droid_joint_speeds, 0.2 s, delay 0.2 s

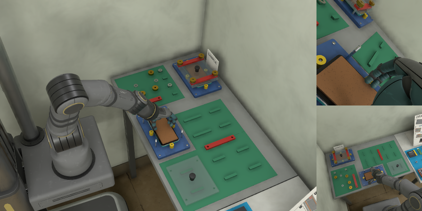R joints 88 20 94 145 -97 18 88, 405 38 840, 0 0 -100, 100 6 0, 47, tips 13 10 104, 18 69 105, 4 71 105. Torso joints 475. Base. Camera 89 -765 1923, 23 62 -75, 94 -35 0

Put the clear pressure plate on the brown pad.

[0.00, 0.00, 0.00, 0.00, 0.00, 0.00, 0.01, 0.27, 0.000, 0.000, 0.000, 0.000, 0.000, 0.000, 0.000, 0.000, 0.000, 0.000, 0.000, 0.000, 0.00]
